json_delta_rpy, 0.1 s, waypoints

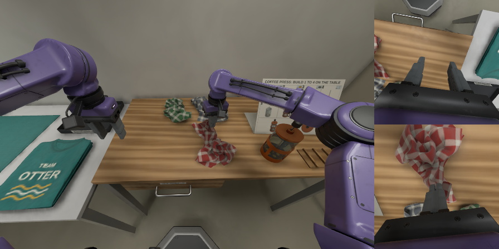R 550 -116 990, 0 0 -100, -22 98 0, 2. L 391 238 1102, 0 0 -100, 0 100 0, 52. Base. Head 0 45. Camera 132 0 1404, 71 0 -71, 0 -100 0

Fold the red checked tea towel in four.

{"right": {"position": {"x": -9.0, "y": -21.8, "z": 13.9}, "rotation": {"roll": 0.1, "pitch": 0.0, "yaw": 11.0}}, "left": {"position": {"x": 0.8, "y": -0.8, "z": -0.1}, "rotation": {"roll": -0.2, "pitch": 0.2, "yaw": -0.2}}, "head": {"pan": 1.0, "tilt": -0.4}}
